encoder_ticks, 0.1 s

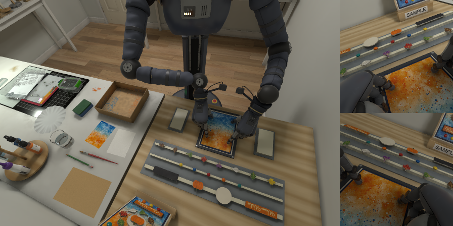R joints 49 13 -93 97 8 -76 116, 469 78 17, 9 35 -93, 97 -26 -1, 66, tips 16 -9 124, 16 101 125, 6 44 74, -10 40 66, -21 39 59. L joints 9 34 -22 100 48 -55 13, 497 178 17, -10 -34 -93, -97 26 0, 66, tips 16 9 124, 15 -102 125, 6 -44 74, -10 -40 66, -21 -39 59. Torso joints 718. Base. Camera 851 1 705, -54 -15 -83, -10 99 -11
2608,2200,996,3148,2134,1185,3372,66,16,-9,124,16,101,125,6,44,74,-10,40,66,-21,39,59,2154,2437,1792,3190,2596,1419,2195,66,16,9,124,15,-102,125,6,-44,74,-10,-40,66,-21,-39,59,718,0,0,2048

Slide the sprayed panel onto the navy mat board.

2608,2198,996,3147,2136,1181,3370,65,15,-8,124,15,103,124,6,44,74,-10,40,65,-21,39,59,2153,2436,1791,3190,2595,1418,2196,66,15,8,124,15,-101,125,6,-44,73,-10,-40,66,-21,-39,59,717,0,0,2048
